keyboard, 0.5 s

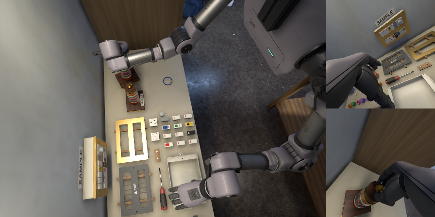R -234 836 618, -1 100 0, 7 1 100, 19, tips 15 29 124, 22 64 126, 5 63 125, -12 43 56, -28 40 51. L 85 804 -31, 0 100 0, 95 0 30, 96, tips 15 12 123, 26 -105 124, 5 -106 125, -16 -106 122, -40 -102 103. Base. Camera 1062, 0 93 36, 100 0 0

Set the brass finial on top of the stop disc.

R> d1 r1 w1 e33 x15
